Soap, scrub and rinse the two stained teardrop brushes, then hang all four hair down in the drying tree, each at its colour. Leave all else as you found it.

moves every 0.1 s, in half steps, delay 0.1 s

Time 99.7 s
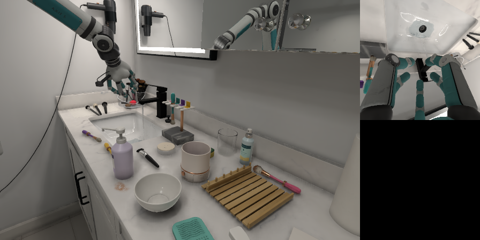C520 R436545469513585550490451586049t500468646i531490646m519526647r481526646l469490646e362445375

R452496512473494474500
R460494509481500475500
R476494504490502484500
R491496500497500492500
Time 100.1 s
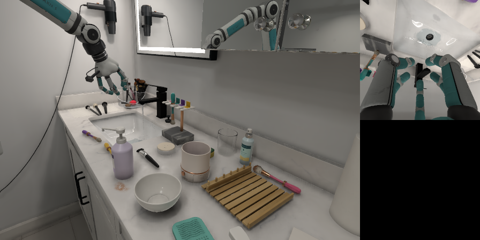C520 R428544472528588538481466592049t500468646i531490646m519526647r481526646l469490646e356444375

hold
hold
hold
hold
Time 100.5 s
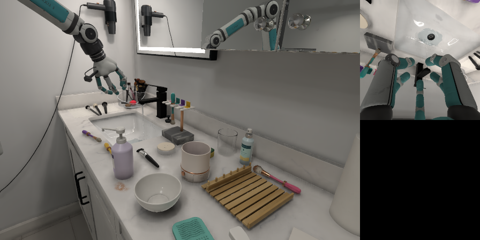C520 R428545471528588538481467592049t500468646i531490646m519526647r481526646l469490646e355443375

hold
R502498496
hold
hold
